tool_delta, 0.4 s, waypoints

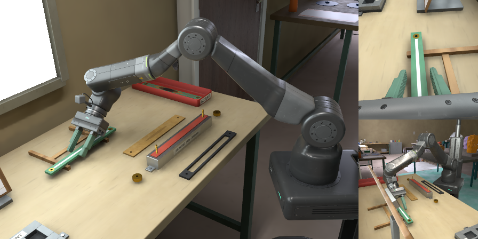R -344 678 1020, -40 64 -65, -86 -1 52, 44. Base. Camera 705, -1 49 87, 100 3 0

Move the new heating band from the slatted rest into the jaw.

R500501500500500500456
